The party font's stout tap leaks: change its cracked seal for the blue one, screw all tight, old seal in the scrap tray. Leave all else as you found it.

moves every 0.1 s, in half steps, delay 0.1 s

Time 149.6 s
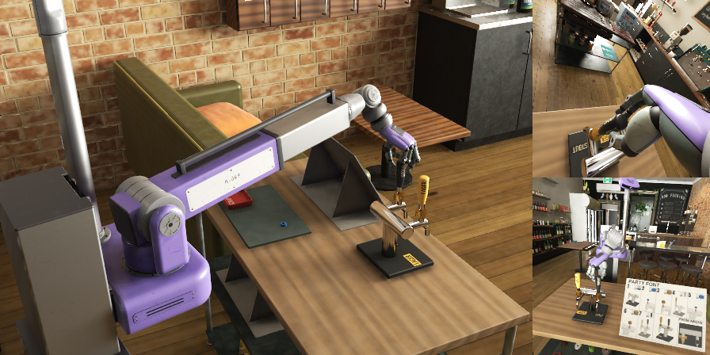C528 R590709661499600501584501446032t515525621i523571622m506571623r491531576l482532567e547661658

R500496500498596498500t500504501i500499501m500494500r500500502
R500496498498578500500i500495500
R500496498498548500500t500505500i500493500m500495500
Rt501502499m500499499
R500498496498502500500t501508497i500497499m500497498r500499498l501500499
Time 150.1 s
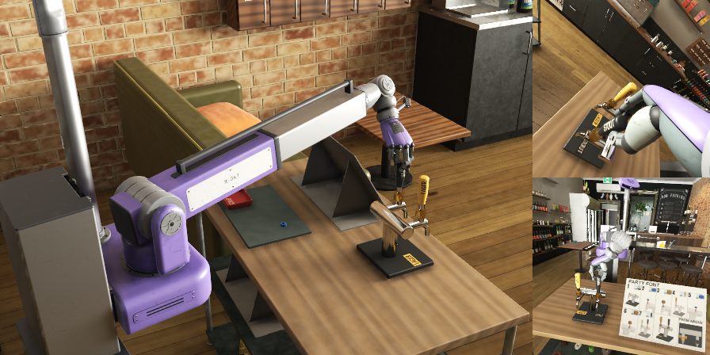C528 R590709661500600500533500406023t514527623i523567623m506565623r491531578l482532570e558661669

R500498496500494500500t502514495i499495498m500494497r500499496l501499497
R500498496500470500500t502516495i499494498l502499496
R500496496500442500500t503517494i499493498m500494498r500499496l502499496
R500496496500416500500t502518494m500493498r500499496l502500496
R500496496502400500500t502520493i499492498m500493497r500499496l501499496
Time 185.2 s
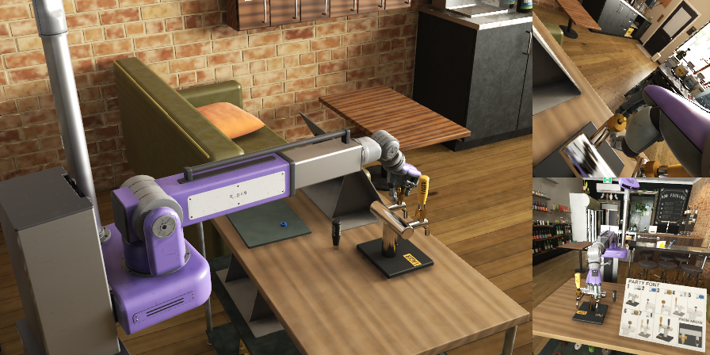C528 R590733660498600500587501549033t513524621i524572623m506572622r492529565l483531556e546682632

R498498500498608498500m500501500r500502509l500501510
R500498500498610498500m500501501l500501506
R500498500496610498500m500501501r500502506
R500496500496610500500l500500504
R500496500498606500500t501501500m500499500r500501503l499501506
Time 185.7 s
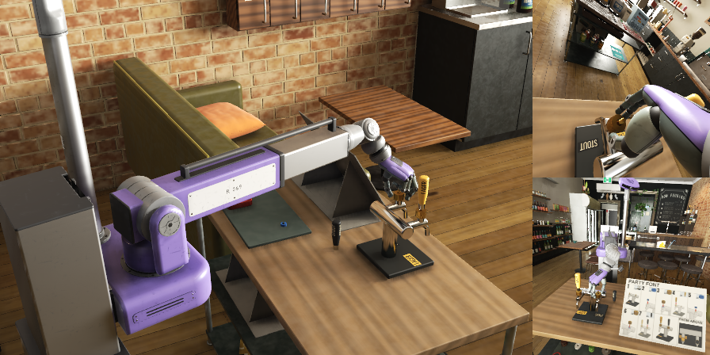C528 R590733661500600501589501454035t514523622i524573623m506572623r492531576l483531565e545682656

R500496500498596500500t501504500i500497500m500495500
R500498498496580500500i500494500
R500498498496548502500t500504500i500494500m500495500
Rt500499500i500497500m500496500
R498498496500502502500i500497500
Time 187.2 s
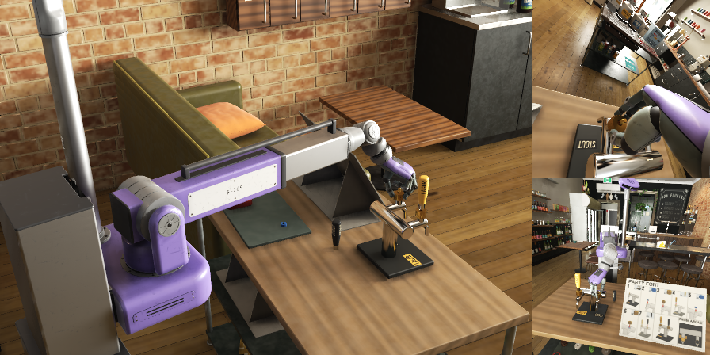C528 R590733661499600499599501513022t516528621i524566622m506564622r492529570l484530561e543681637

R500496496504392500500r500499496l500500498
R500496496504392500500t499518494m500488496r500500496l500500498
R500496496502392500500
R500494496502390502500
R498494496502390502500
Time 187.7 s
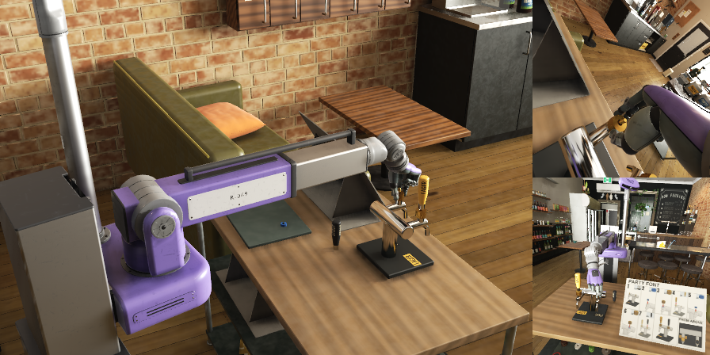C528 R590732661501600499544501590022t515529622i525566623m506565623r492529565l483531557e561681623

R498494496502402502500
R500494496502420502500
R500494496502452502500
hold
hold
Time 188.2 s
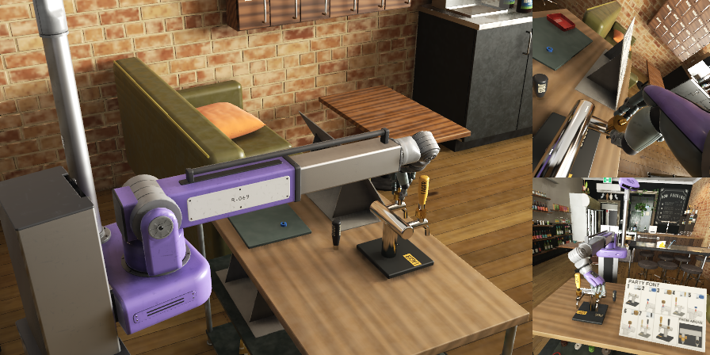C528 R590732661501600500478500598022t515529622i525566623m506565623r492529565l483531557e576681624

hold
R498496496t500509498i499495499m500493498
R498498496500506502500t500499500i500499500m500499500r500500501
R498498496500532502500i500501500m500501500r500500499
R500498496498560500500r500500499
R498498496498586500500t501500500i500501500m500500499r500500499
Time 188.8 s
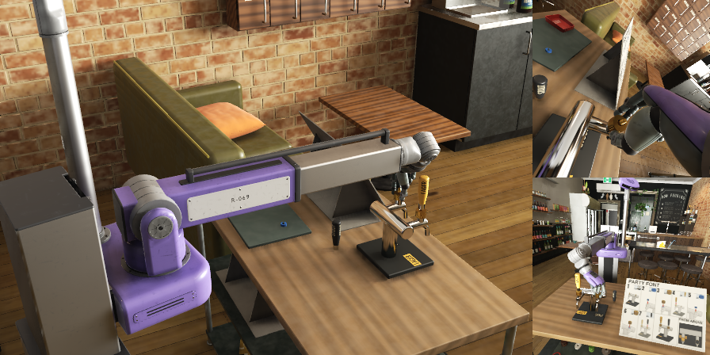C528 R590732661500600500493500600025t514527622i525567623m506568624r493529565l483531557e571681623

R500498498500602500500t500499500i500501500m500500499
R498498498500608500500t500495500i500504500m500504499r500500501l500500501
R498498498500610498500i499505499m500506499r499501505l499500505
R498498500500610498500m500504500r499501506l500499507
R498496500500610498500t501499500i499501500m500501500l500501509
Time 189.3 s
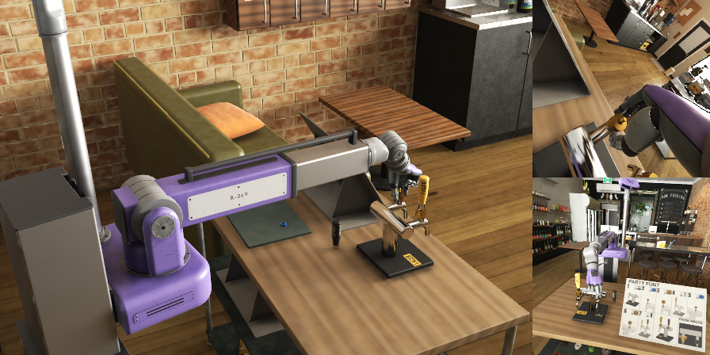C528 R590733661499600500576501565035t514523622i525572623m506573623r492529568l483530559e549681629

R498496500500610496500r500501503l500501505
R500496500498608496500r500501503l500501503
R500498500498610498500r500501503l500501502
R500498500498610500500r499501503l500501502
R500496498498612500500r499501503l500501502
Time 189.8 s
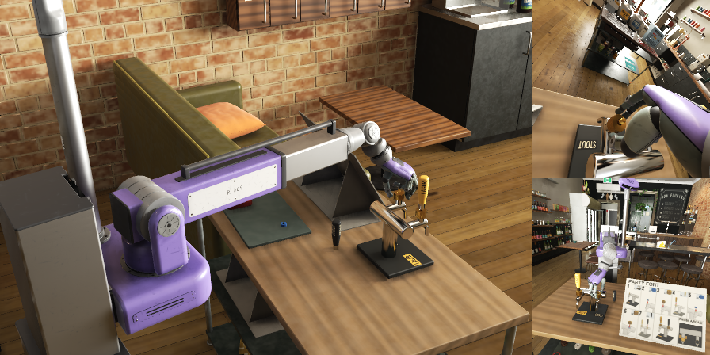C528 R590733661499600501596501473035t515523622i524573623m506573623r492531575l482531566e543681651

R500496498496610500500t500501500i500497500m500499500l500501504
R500496500496596500500t500504500i500494500m500495500r500500502l500501504
R500498500498578500500t500504500i500494500
R500498498498546500500t500504500i500495500m500495500
Rt500499500i500498500m500498500
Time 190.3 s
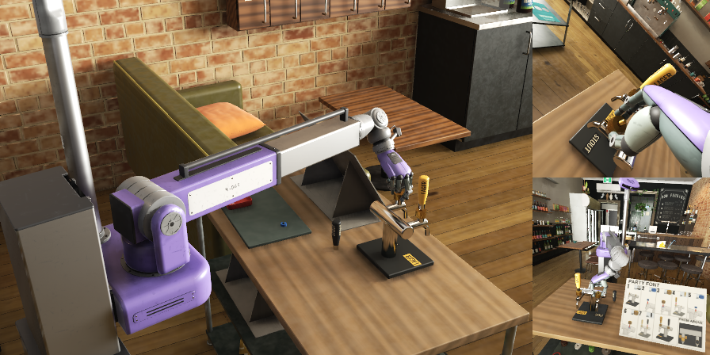C528 R590732661500600501545500411028t515525622i524567623m506569623r491531579l482532570e555682668

Rt501506498i499497499m500498499r500500498l501500500
R500498498500496500500t502514496i499493498m500495498r500499496l501499497
R500496498500470500500t502518495i499491498m499493498l501499496
R500496496500442500500t502517495m499494498r500499496l502499496
R498496496500416500500t502518495i499490498m500493498r500499496l502500496
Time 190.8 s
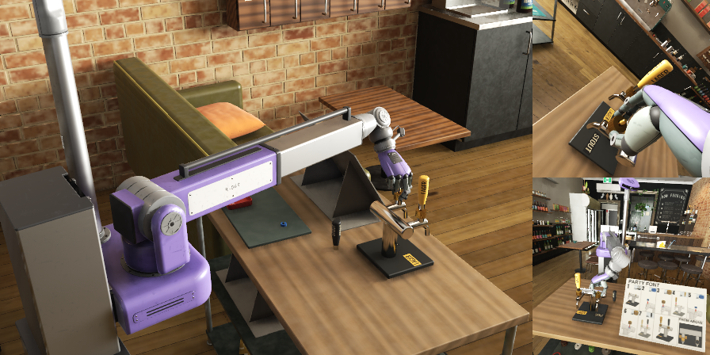C528 R590732661500600500555500416023t515527621i524565623m506565622r491531576l482531567e551682665

R500496496502398500500t502520493i498489497m500492497r500499496l501500496
R500496496502392500500t501520493i498488497r500499496l501499496
R498496496502392498500r500499496l500499496
R498496496502392498500r500499496l500500496
R498496496502392500500r500499496
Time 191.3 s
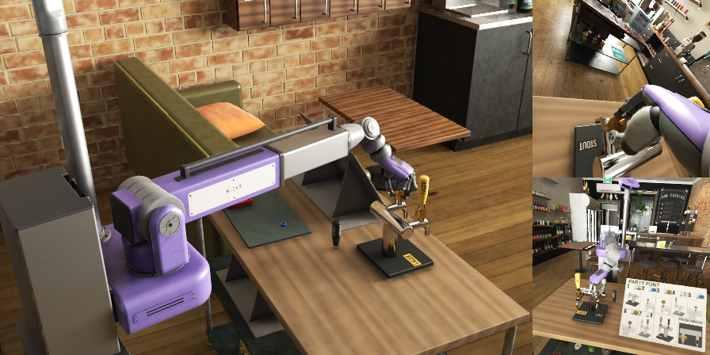C528 R590732661499600499600501493023t516528621i524566623m506565622r491529570l484530560e542681642

R498496496502390500500r500499496l500500498
R500496496504390500500r500500496
R500494496504392500500
R500494496504392500500
R500494496502392502500t501518494r500500497l501501500
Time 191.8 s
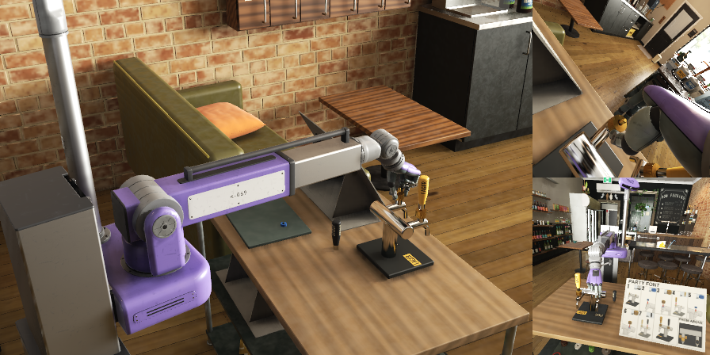C528 R590732661500600499560501580023t515528621i524566623m506566622r492528566l483530557e556681624

R500494496502392502500
R498494496502402502500
R500492496502422502500
R500492496502454502500
hold
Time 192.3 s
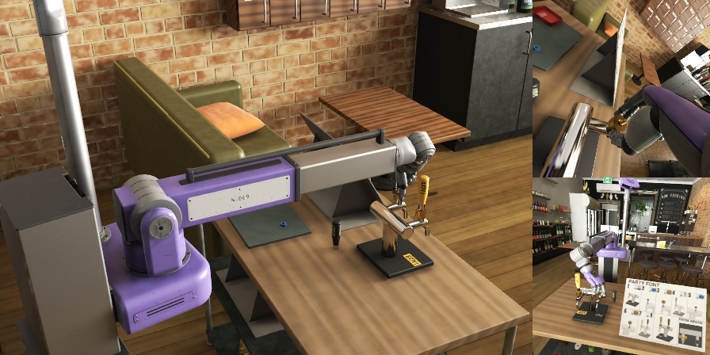C528 R590732661501600500482500598023t515528621i524566623m506566622r492528565l484531556e576681624

R498494496500496502500
hold
hold
R498496496500502502500t501509497i499493498m500495498r500500499
R498498496500508502500t501500500i500499500m500501500r500500501l500500501
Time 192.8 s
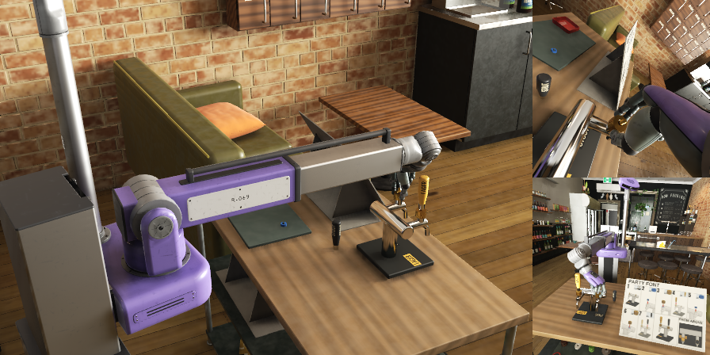C528 R590732661501600500478500598023t514528621i524566623m506566622r492528565l484531556e576681624

R498498496500532500500t500499500i500501500r499500500l499500500
R498496496500560500500r500500499l500500499
R498498496500586500500t500499500i500501500m500500499r500500499l501500500
R500498498500602500500t500498500m500501500l501500500
R498498498500606500500t500496500i499504500m500504500
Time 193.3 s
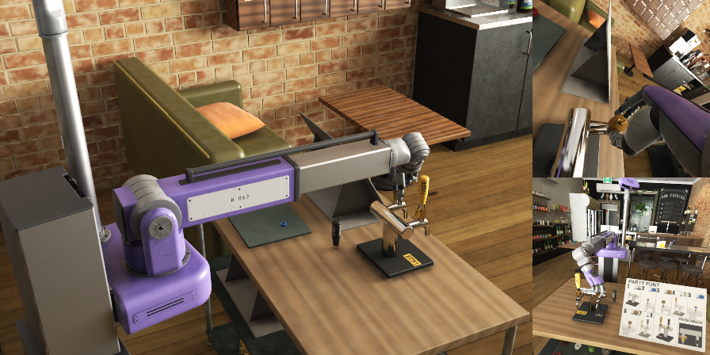C528 R590732661500600500518500598027t514527621i524569623m506569623r492528565l483531556e566681622

R498498498500610500500
R498496500500612498500m500502500
R498496500500612498500i500502500r500500503l500500502
R498496500500610498500i500501500l499500508
R500496500498610498500t501499500r500502508l499500506
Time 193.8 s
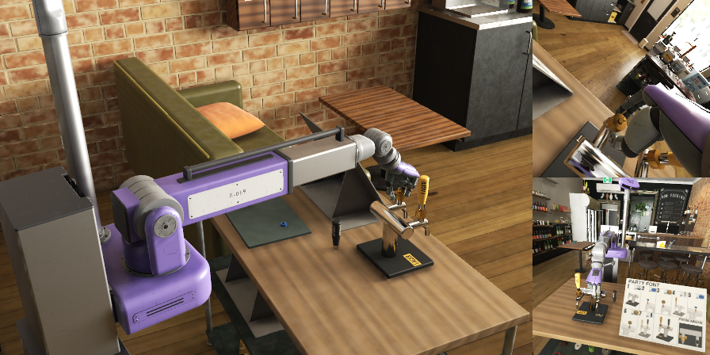C528 R590732661498600500595501531034t514524621i523573623m506572623r492528567l483531557e543681636

R500496500498608498500r500502507l499501509
R500498500498610498500r500501505l500500504
R500498500496612498500r499501505l500501506
R502496500496608500500t500501500i500495499m500499500r499501504l500501505
R500496500498596500500t500504500i500492499m500496500
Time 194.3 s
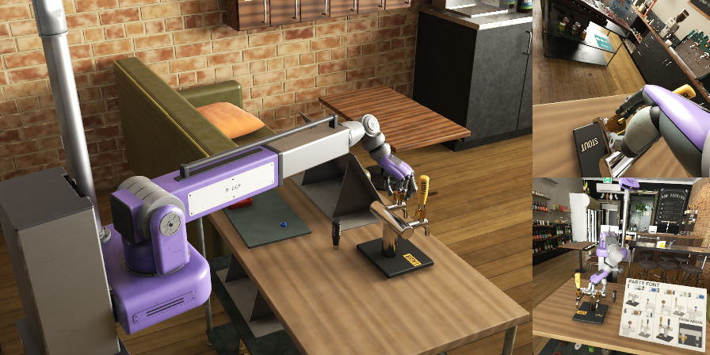C528 R590732661500600501578501438035t515523621i523573623m506572623r491530576l482532567e548681661

R500498498498580500500i500494500m500496500
R500498498498548500500m500496500
Rt500498500m500496500
Rt501505499i500498499m500498499r500500498
R498498496500494500500t501511498i499495499m500497499r501499496l501499496
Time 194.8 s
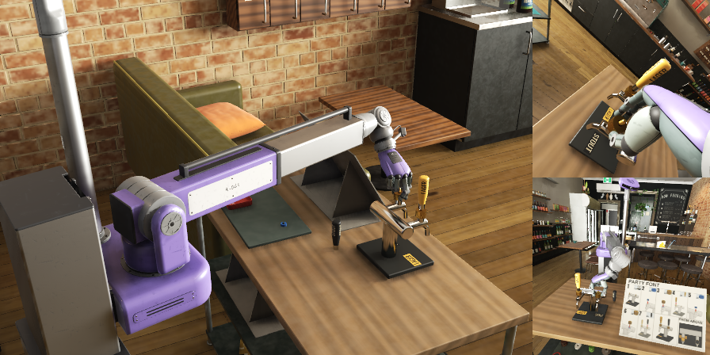C528 R590732661500600500542500409027t515525622i524567623m506566623r491531579l482532570e556681668

R498498498500470500500t501509498i500497499
R500496496500442500500t500508498i499495499r500499496l502499496
R500496496500416500500t500510498i499493499m500496499r500499496l502500496
R500496496500400500500t500512497r500499496l501500496
R498496496500390500500t500514496i499492498m500495498r500499496l501499496
